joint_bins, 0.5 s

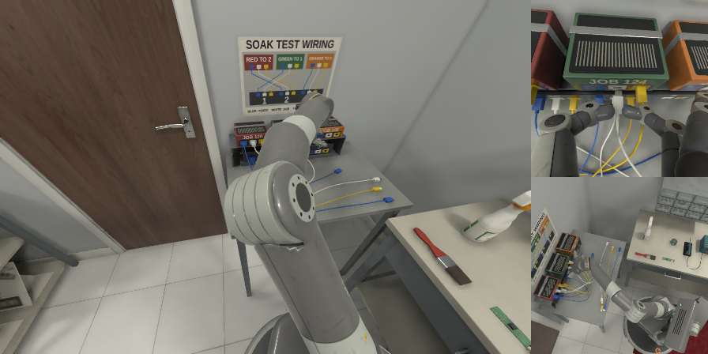R joints -71 38 -78 88 45 59 32, 747 270 138, 59 22 -78, 41 -91 5, 10, tips 0 -19 157, 30 122 159, 0 14 160, -30 128 154. Torso joints 500. Base. Head 17 41. Camera 37 206 558, 71 20 -67, 28 -96 1

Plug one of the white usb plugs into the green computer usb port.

134 132 131 121 130 129 131 0 128 128 128 128 128 128 128 128 128 128 128 128 128 128 128 128 128 128
